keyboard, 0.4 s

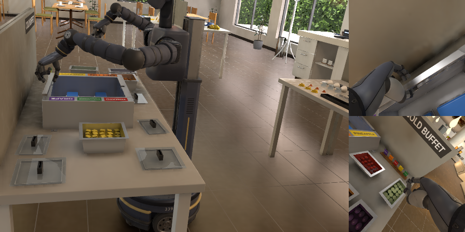R -432 356 2233, 1 100 0, -87 0 -49, 0, tips 32 78 94, 29 110 122, 5 40 64, -10 37 59, -22 37 54. L -526 442 1554, 0 100 0, 97 0 22, 30, tips 15 -24 124, 23 -69 125, 6 -69 125, -9 -41 66, -21 -39 60. Base. Camera 576, 3 34 94, 100 -9 0

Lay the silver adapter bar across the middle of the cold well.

L> f9
